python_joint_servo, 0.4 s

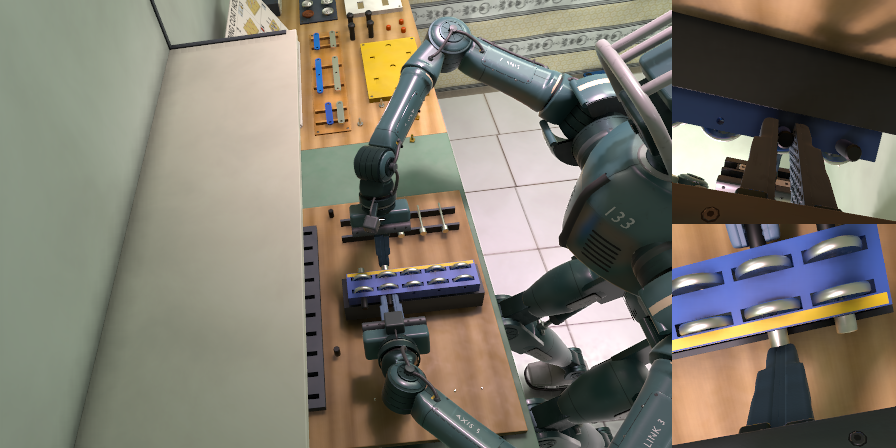R joints 114 30 -116 95 -58 59 144, 479 -59 89, 1 35 -94, 100 -1 0, 0. L joints 72 47 -81 95 -37 45 -74, 480 39 85, -1 -94 -34, 100 -1 -1, 11. Torso joints 249. Base. Camera 522 566 969, 4 -64 -77, -99 7 -11
right.servo_j([1.997, 0.523, -2.025, 1.662, -1.004, 1.025, 2.506])
right.gripper.move(0.000)
left.servo_j([1.255, 0.820, -1.415, 1.659, -0.653, 0.790, -1.291])
left.gripper.move(0.011)
torso.move(0.249)
base.move(0.000, 0.000, 0.000)

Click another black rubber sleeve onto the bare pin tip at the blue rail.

right.servo_j([1.997, 0.530, -2.026, 1.661, -1.000, 1.028, 2.495])
left.servo_j([1.254, 0.826, -1.411, 1.661, -0.653, 0.796, -1.291])
left.gripper.move(0.001)
